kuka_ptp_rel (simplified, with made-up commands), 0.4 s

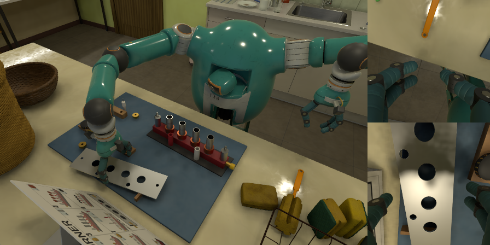R joints 92 53 -70 62 -87 93 31, 592 -275 66, -4 0 -100, -100 5 4, 106, tips 0 -62 146, 12 61 147, -12 61 147. L joints 126 102 -94 129 -64 91 -37, 319 314 190, 0 0 -100, 3 -100 0, 32, tips 0 25 145, 12 -24 147, -12 -24 147. Torso joints 470. Base. Camera 970 66 683, -71 -21 -67, -31 95 2

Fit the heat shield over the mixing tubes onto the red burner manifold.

R: PTP_REL {A1 -2.02, A2 -0.70, A3 -0.45, A4 -0.15, A5 -0.81, A6 -2.27, A7 -0.13}
R: GRIP(106.4)
L: GRIP(32.2)
